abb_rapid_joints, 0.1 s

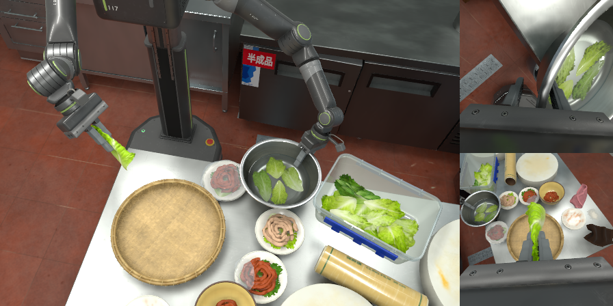R joints 73 -9 61 35 -95 148, 675 123 1271, 23 62 -75, 94 -35 0, 7. L joints -8 56 55 95 -61 2, 339 631 843, 33 -29 -90, 69 -58 44, 44. Torso joints 857. Camera 1206 508 2127, -55 -9 -83, -19 98 2
T_ROB_R: MoveAbsJ [73.0,-8.8,60.6,34.9,-95.4,148.5], vmax, fine, tool0;
T_ROB_R: g_MoveTo 6.8;
T_ROB_L: MoveAbsJ [-7.8,56.4,54.6,94.9,-60.8,2.2], vmax, fine, tool0;
T_ROB_L: g_MoveTo 44.0;
Set_torso [857.2];

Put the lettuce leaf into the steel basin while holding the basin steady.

T_ROB_R: MoveAbsJ [73.0,-8.9,60.7,34.9,-95.4,148.5], vmax, fine, tool0;
T_ROB_R: g_MoveTo 8.3;
T_ROB_L: MoveAbsJ [-6.2,54.9,52.7,93.3,-60.7,1.5], vmax, fine, tool0;
